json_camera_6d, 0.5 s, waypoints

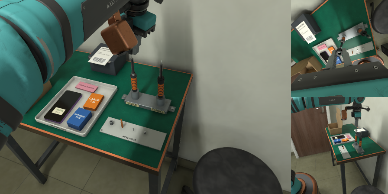R -41 -147 650, -11 63 77, 81 50 -29, 20. Camera 582, -3 -70 -71
{"arm": {"position": [-0.041, -0.147, 0.650], "rotation": [0.570, -0.594, 0.568, 0.815, 0.499, -0.295], "gripper": 0.020}}

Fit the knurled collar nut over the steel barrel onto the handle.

{"arm": {"position": [-0.041, -0.129, 0.670], "rotation": [0.574, -0.592, 0.566, 0.812, 0.502, -0.298], "gripper": 0.018}}
